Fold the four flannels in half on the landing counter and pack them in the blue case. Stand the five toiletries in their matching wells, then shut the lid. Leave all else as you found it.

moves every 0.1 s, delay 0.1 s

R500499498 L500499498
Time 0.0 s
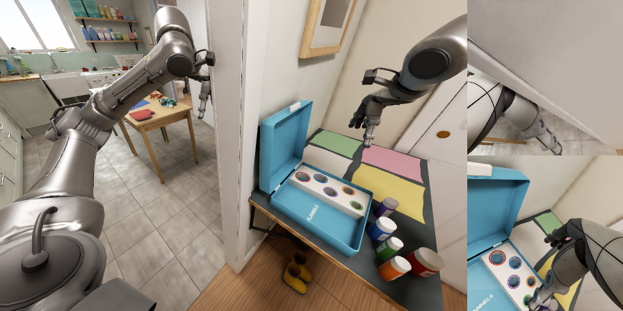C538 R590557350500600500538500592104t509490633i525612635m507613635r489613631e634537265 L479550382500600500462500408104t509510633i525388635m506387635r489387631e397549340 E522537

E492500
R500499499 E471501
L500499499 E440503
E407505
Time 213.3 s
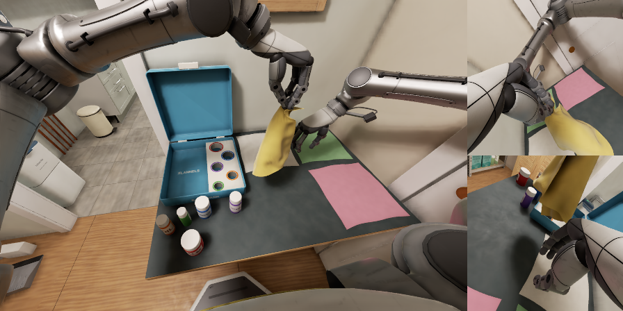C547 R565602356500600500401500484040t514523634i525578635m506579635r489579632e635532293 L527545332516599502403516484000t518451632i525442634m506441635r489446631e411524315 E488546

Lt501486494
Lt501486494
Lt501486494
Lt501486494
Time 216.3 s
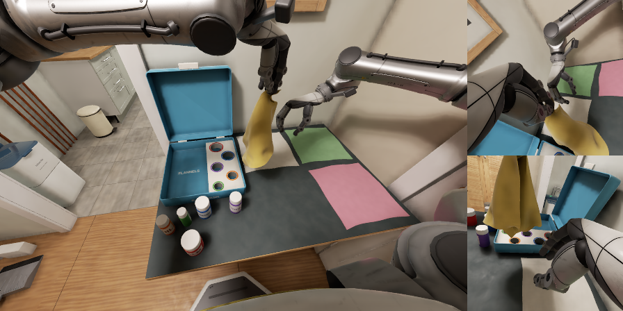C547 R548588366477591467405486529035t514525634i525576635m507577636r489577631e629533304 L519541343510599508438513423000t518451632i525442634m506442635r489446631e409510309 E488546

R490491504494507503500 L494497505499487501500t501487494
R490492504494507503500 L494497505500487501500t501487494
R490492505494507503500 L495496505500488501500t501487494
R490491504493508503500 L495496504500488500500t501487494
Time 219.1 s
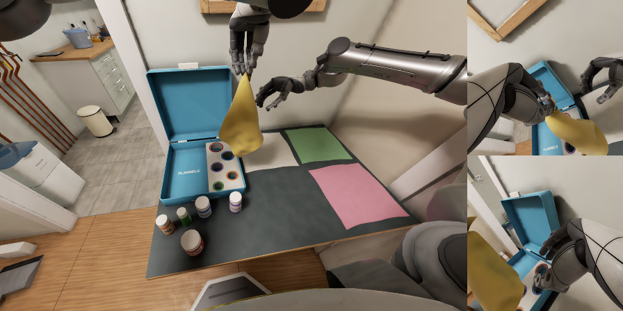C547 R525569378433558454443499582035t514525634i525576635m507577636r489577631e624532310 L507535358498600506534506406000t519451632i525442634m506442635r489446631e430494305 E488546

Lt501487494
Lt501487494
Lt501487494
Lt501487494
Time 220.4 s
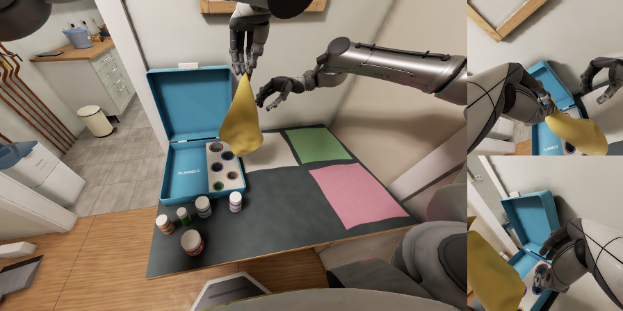C547 R525569378433558454443499582035t514525634i525576635m507577636r489577631e624532310 L507535358498600506534506406000t519451632i525442634m506442635r489446631e430494305 E488546

L498499498500506500500t501487494
L498499498500508500500t501487494
L499499498500509500500t501487494
L499499499500510500500t501487494
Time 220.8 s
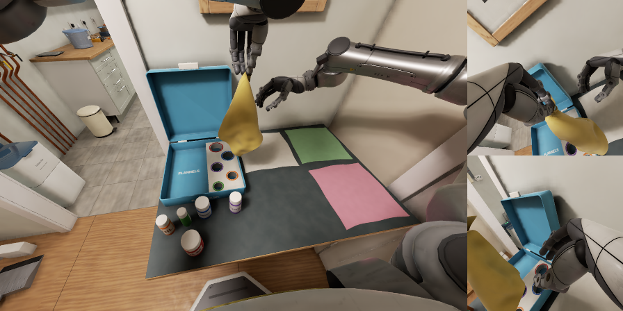C547 R525569378433558454443499582035t514525634i525576635m507577636r489577631e624532310 L507535358498600506525506403000t519451632i525442634m506442635r489446631e427495305 E488546

L499499499500511499500t501487494
L499499498500511499500t501487494
L498499498500511500500t501487494
L498499499500510500500t501487494
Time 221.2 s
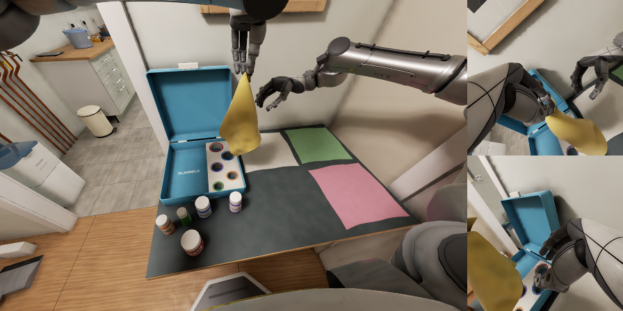C547 R525569378433558454443499582035t514525634i525576635m507577636r489577631e624532310 L507535358499600506509506401000t519451632i525442634m506442635r489446631e423497306 E488546

L499499498500510500500t501487494
L499499498500511499500t501487494
L499499499500511499500t501487494
L498499499500510500500t501487494
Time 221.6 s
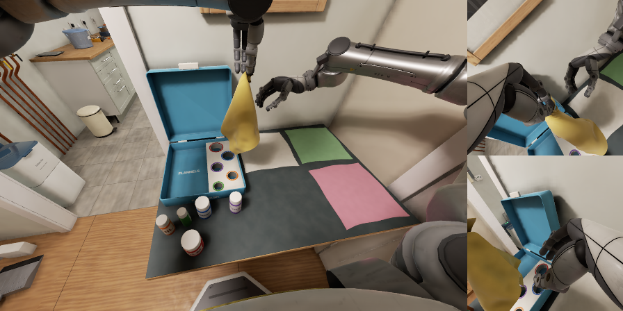C547 R525569378433558454443499582035t514525634i525576635m507577636r489577631e624532310 L507535358500600506493506400000t519450632i525442635m506442635r489446631e418500307 E488546

L499499498500510500500t501487494
L499499498500508500500t501487494
L499499498500506499500t501487494e496502500
L499499499499504499500t501487494
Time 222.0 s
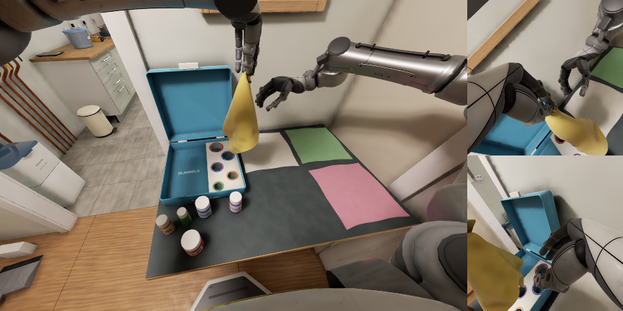C547 R525569378433558454443499582035t514525634i525576635m507577636r489577631e624532310 L507535358501600506478506403000t519450632i525442635m506442635r489446631e415502307 E488546

Lt501487494
Lt501487494
L499499498t501487494
Lt501487494
Lt501487494
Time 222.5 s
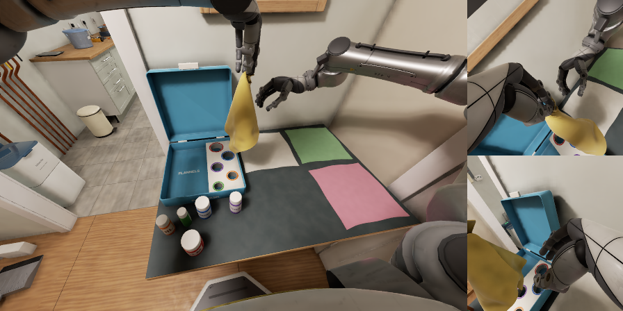C547 R525569378433558454443499582035t514525634i525576635m507577636r489577631e624532309 L507535358502600505475505403000t519450632i525442635m506442635r489446631e414502307 E488546

Lt501487494
Lt501487494
Lt501487494
Lt501487494
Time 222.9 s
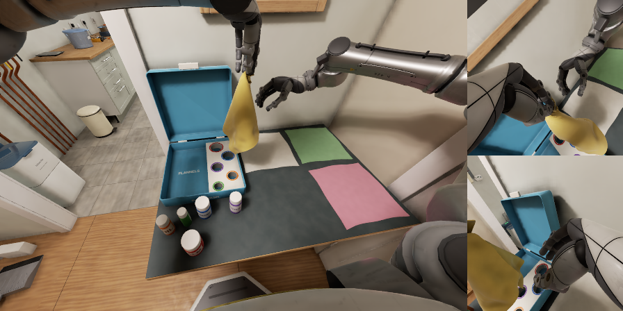C547 R525569378433558454443499582035t514525634i525576635m507577636r489577631e624532310 L507535358502600505475505403000t519450632i525442635m506442635r489446631e414502307 E488546

Lt501487494
Rt500499500i500501500m500501500r500501500 L499499498501501500500t501487494
R499499498t499495500i500505500m500505500r500505500 L499499498501502500500t501487494
R498499496t499493500i500507500m500507500r500507500 L499499499500503500500t501487494
R498499495 L499499499500506500500t501487494
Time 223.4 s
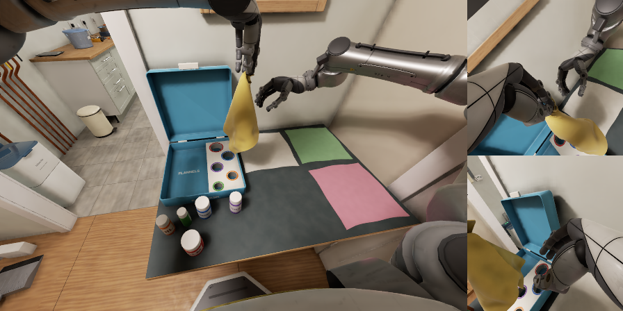C547 R525569378433558454443499582041t514522634i525580635m507580636r489580632e624532310 L507535358502600505473506404000t519450632i525442635m506442635r489446631e413502307 E488546

R499498494 L499499498500508500500t501487494
R499498493 L499499498500510500500t501487494
R498498492 L499499498500511500500t501487494
R498499491 L498499499500511500500t501487494
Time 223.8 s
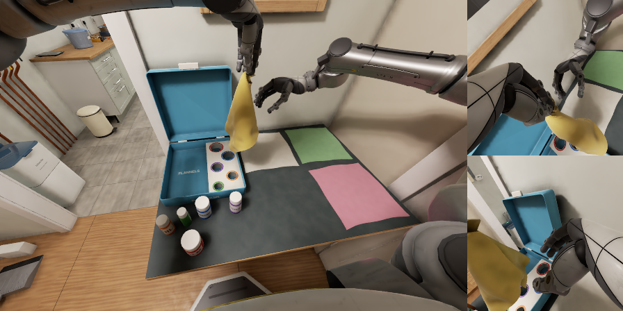C547 R524569376433558454443499582049t513518634i525584635m507584636r489584632e625532308 L507535358502600505461505408000t519450632i525442635m506442635r489446631e411504307 E488546

R499499491 L499499499500512500500t501487494
R499498491 L499499498500512500500t501487494
R498498492 L499499498500512499500t501487494
R498498492 L498499499500511499500t501487494
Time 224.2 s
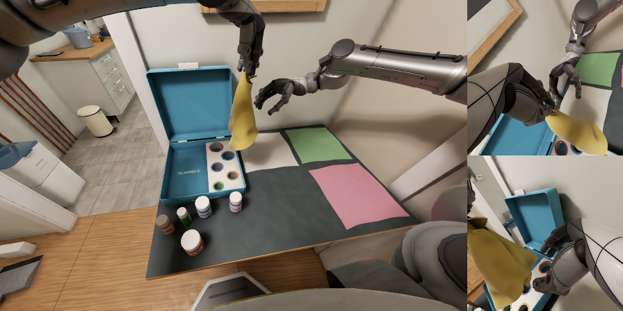C547 R524569373433558454443499582049t513518634i525584635m507584636r489584631e626531306 L507535358502600504445505417000t519450632i525442635m506442635r489446631e409508308 E488546

R498498492 L498499499500511500500t501487494
R498498492 L499499498500512500500t501487494
R499499491 L500499498500512500500t501487494
R499499491 L499499499500511500500t501487494
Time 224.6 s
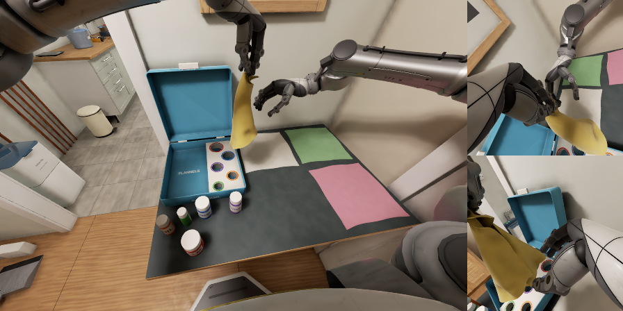C547 R524569370433558454443499582049t513518634i525584635m507584636r489584631e627530305 L507535358504600504431505428000t519450632i525442635m506442635r489446631e407511308 E488546

R498499491 L499499499500511499500t501487494
R498498492499500500500 L499499498500512499500t501487494
R498498492 L499499498500512500500t501487494
R498498492 L499499499500512500500t501487494
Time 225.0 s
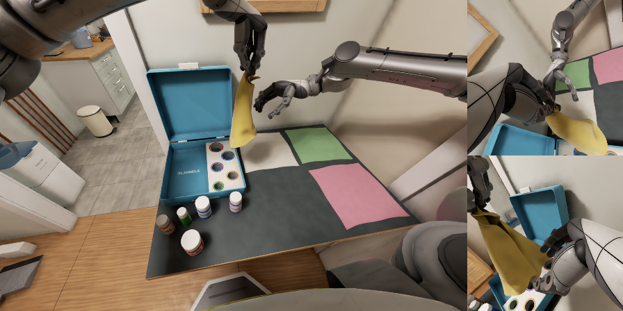C547 R523568366432557454443500582049t513518634i525584635m507584636r489584631e629530303 L507535358505600503419506442000t519450632i525442635m506442635r489446631e406514310 E488546

R499499491 L499499498500512500500t501487494
R499499491 L499499498500511500500t501487494
R498498492 L499499498500511500500t501487494
R498498493 L499499499500510500500t501487494e505504503
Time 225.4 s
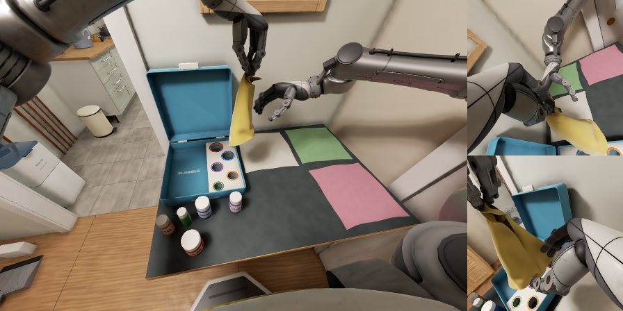C547 R523568363433557453443500582049t513518634i525584635m507584636r489584631e630529301 L507535358505600502410505457000t519450632i525442635m506442635r489446631e407517311 E488546

R498499493 L499499499501509500500t501487494
R499499494 L499499499501507500500t501487494
R499498495 L498499498500505500500t501487494
Lt501487494
